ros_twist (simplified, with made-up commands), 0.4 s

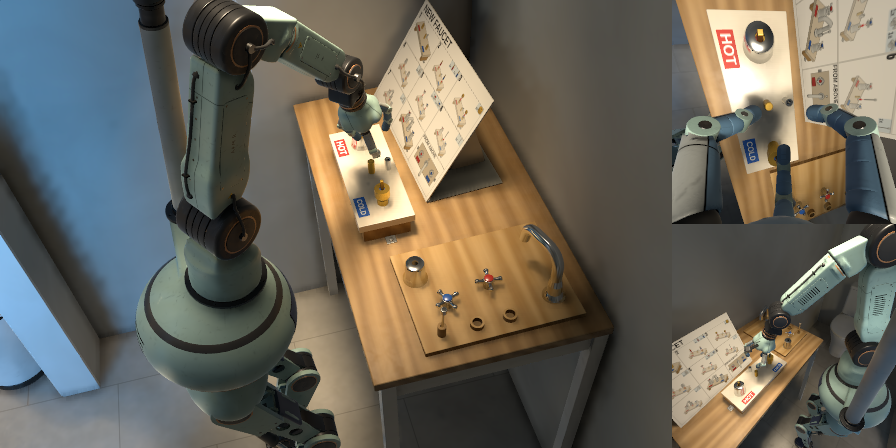R 349 223 177, 28 18 -94, 77 -63 11, 58, tips 0 -37 146, 32 19 147, -32 18 147. Base. Camera 14 -988 1323, 12 65 -75, 96 -28 -9

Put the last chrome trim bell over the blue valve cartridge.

twist: {linear: {x: -0.007, y: -0.286, z: -0.027}, angular: {x: 0.07, y: 0.00, z: -0.82}}
gripper: {position: 0.059}
thumb: {thumb_x: 0.000, thumb_y: 0.000, thumb_z: 0.000}
index: {index_x: 0.000, index_y: 0.000, index_z: 0.000}
middle: {middle_x: 0.000, middle_y: 0.000, middle_z: 0.000}
cmd_vel: {linear: {x: 0.000, y: 0.000}, angular: {z: 0.000}}
